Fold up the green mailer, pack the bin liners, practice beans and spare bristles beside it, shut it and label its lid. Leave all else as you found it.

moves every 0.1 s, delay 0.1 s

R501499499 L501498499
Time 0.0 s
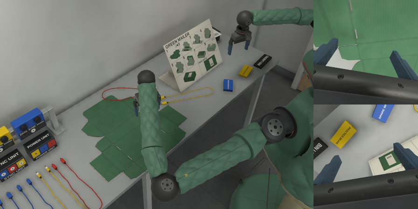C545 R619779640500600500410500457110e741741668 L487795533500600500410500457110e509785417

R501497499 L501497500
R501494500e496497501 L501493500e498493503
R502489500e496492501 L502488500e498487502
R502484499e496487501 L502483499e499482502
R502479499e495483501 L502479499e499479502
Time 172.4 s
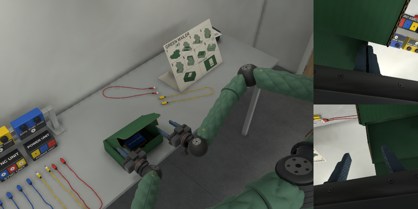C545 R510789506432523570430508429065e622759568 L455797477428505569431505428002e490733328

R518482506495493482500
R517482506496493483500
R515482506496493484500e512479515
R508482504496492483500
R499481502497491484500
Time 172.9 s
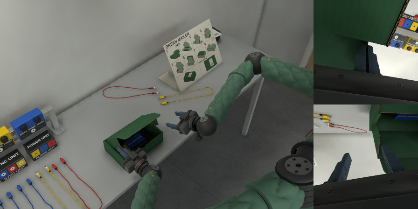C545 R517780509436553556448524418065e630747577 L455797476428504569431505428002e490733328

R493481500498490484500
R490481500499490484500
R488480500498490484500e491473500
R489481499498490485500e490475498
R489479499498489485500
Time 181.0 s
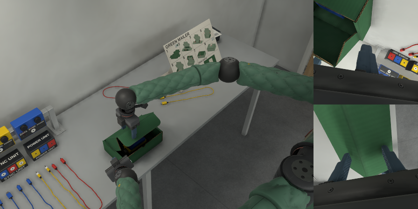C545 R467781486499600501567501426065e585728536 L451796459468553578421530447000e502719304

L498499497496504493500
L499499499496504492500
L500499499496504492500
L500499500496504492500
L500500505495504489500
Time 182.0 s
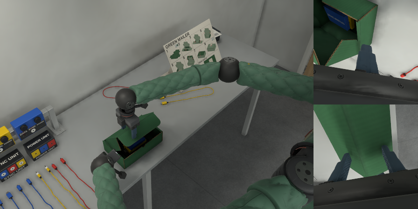C545 R467781486499600501567501426065e585728536 L448799466513574566430554454000e492714321

L502501517492507484500
L502501517492507485500
L504506514494505489500
L506512510497502494500
L506514505499500498500
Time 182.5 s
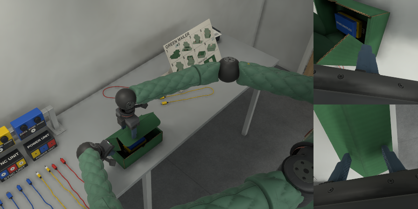C545 R467781486499600501567501426065e585728536 L449802473536575555438564453000e485715338

L506513503
L504508502
hold
L502503500499500500500
hold
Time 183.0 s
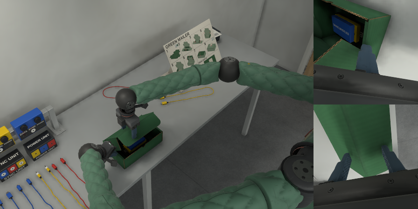C545 R467780486499600501567502426065e585728536 L451806475537575555439564453000e484716340

hold
R500503502501499501500
R499508505503498503500
R499510506504498504500
R498509506505499504500
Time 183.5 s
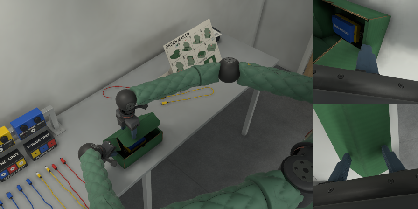C545 R467783487497600503568505427065e585729537 L450806475537575555440564453000e484716340

R498509505506500505500
R498509504506500505500
R498509504505500505500
R497508504505500506500
R500510501505500505500
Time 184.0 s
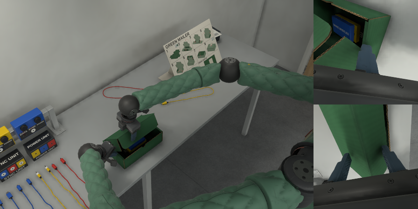C545 R465788489488599512567517428065e586730538 L450806475537575555440564453000e484716340

R504514498505500504500
R505516496504500503500e498508494
R505516497503500503500e497507494
R504515497
R504515497
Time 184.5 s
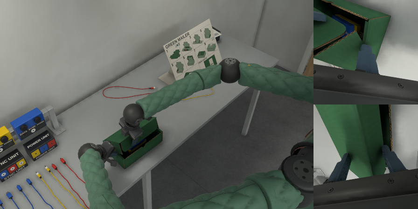C545 R466796488482596519566526430066e587732539 L450806475537575555440564453000e484716340

R503511497
R502505499
hold
hold
R508502494499500499508
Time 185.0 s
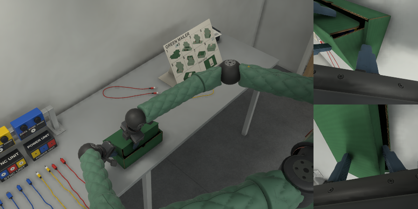C545 R467799487482596520566527430065e587734539 L451806475537575555440564453000e484716340

R514503487
R515508486
R512514489
R507517493
R504516496
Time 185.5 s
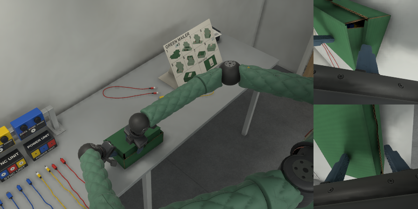C545 R472805482482596519566526430074e588737539 L450806475537575555440564453000e484716340

R503513497e496508491
R502508498
R502503499
hold
hold
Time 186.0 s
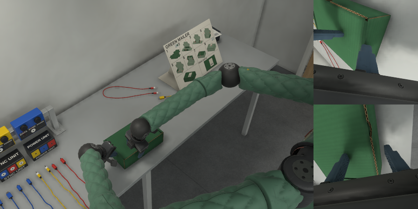C545 R472809482482596519566527430074e588738539 L450806475537575555439564453000e484716340

R512483509499499499461 L503478501500501501500
R523466520500500500500 L504458502500503502500e500488502
R530461530503501503500 L506459506500509505500
R534468535506501505500 L508474509500514508500
R534479541508501507500e528485535 L507487510500516509500
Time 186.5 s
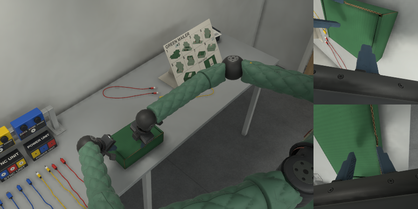C545 R483795493478595524564533431035e598731554 L452792477538577550430560461000e484711340

R534487544510501509500e528484533 L505493510501517509500
R534490545512502510500 L505494511501518509500
R535489544512502509500 L506494510501517509500
R536488545512502510500 L507493511501517510500
R536488544512502510500 L507493510500517509500e494496524
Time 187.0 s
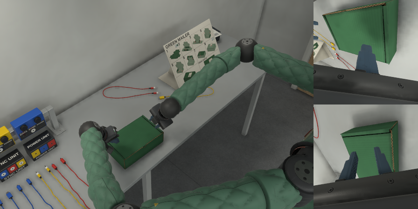C545 R500790515465584542556555438035e618722574 L454790482539583541414548485000e481710348

R536489543511502509500 L507493510500517509500e494496525
R536488544512502510500 L506494511501517509500e494497526
R536489545512502510500 L506495510501517509500e495497524
R535488544512502510500 L505493511501517510500
R536489544512502509500e538494520 L505493511500517510500
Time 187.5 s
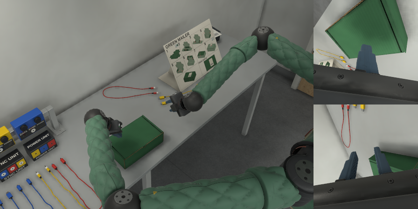C545 R520784541451562561540578452035e640717588 L457787489535589529407531518000e480706357

R536488543511502509500e538493518 L506493511500516509500e497499519
R537488544510502508500e541495517 L506493511501517509500e496498524
R537492543508502507500e543499516 L505494510501517509500e498499518
R536493542507502506500e542500514 L505493511500516509500e497496524
R537495543505503504500e545500513 L505494511500516509500
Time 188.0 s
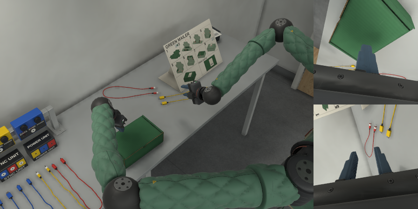C545 R540779565446544572527590465035e665713597 L459785495527594520413515547000e479703364

R537495543503503503500e546498511 L505492512501517509500
R538499542502503502500e544500508 L505494511501517509500
R537499542502503501500e546502507 L504494510500517509500
R537497543e548499505 L504492510500516509500
R538499543501502500500e547500503 L504496506501509506500
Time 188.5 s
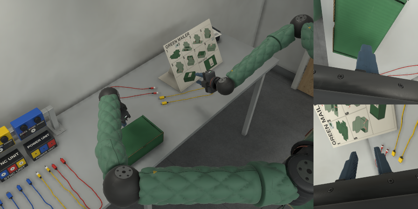C545 R559779588448539576522592468035e693711602 L461782501517598514431502572000e478699372

R537498543501503501500e544500501 L502497502501503502500
R537499543501503501500e542500499
R537498543501503500500
R537499542501503500500
R538500543500503501500e542503495
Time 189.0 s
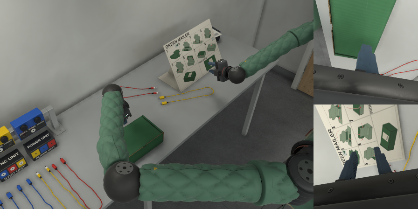C545 R579778611452537579520593469035e719711600 L461781502515598514433500574000e478700372

R537499542500502501500e538499494
R538498543501503501500e536501493 Le499503509
R538499542501503500500e533503492
R537501542501503500500e530505492
R535496544e527501491
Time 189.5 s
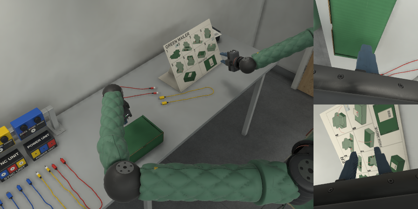C545 R597779632455536582518593468035e742712595 L462781502515598514433500574000e478699372

R535500545501502501500e524503492
R529500546501503500500e514504495
R522498549e506500498
R516502551500502500500e495501502
R510501553e487500505
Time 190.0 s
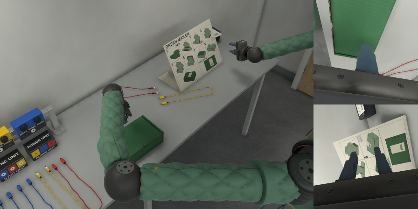C545 R613779658458535584516594469035e752712592 L462781502515598514433500574000e478699372

R503501553500501500500e479500508
R500503553499501500500e475501509
R497502553499501500500e468500511
R496501552
R495500553499501499500
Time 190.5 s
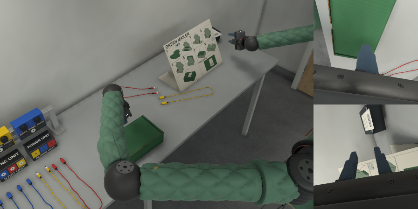C545 R614782692460536584515593467035e742712595 L462781502515598514433500574000e478700372

R496502553499502499500
R496502554e453503512
R496502549
R497499528
R499498508
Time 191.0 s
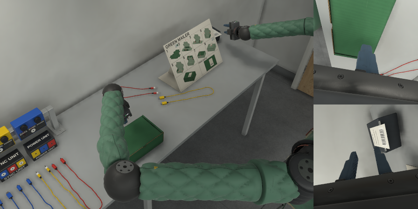C545 R612784718461537584516593466035e727713599 L462781502515598514433500574000e478699372

R500497499500501500500
R500497497 L501498498
hold
hold
hold
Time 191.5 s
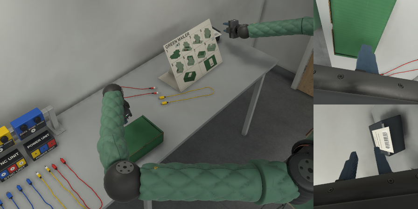C545 R612784717462537585515593466035e726713599 L462781502515598514433500574000e478699372

L500499498
R499498498 L500499498
L500499498
hold
hold
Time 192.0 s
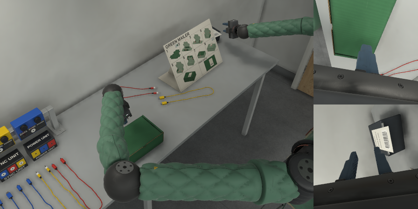C545 R611784717462537585515593466035e726713599 L462781502515598514433500574000e478699372

R499513500504495503500
R498527501508491505500e493541501
R500534501509491505500e494548499
R498527500509491505500e493549498
R498526501509492505500e492550495
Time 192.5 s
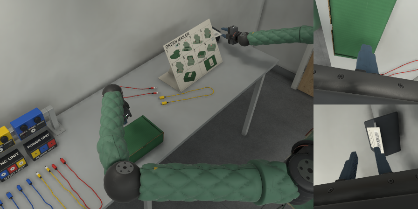C545 R610798719448523582512597481035e728729598 L462781502515598514433500574000e478700371

R495523505508493505500e484551495
R492520508506494504500e477549495
R490511511504496502500e472535497
R490503513
R488499513
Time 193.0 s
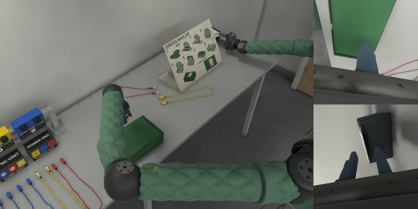C545 R606806724441514579508599489035e721747597 L462781502515598514433500574000e478700372

R490498510
R494498505
hold
hold
hold
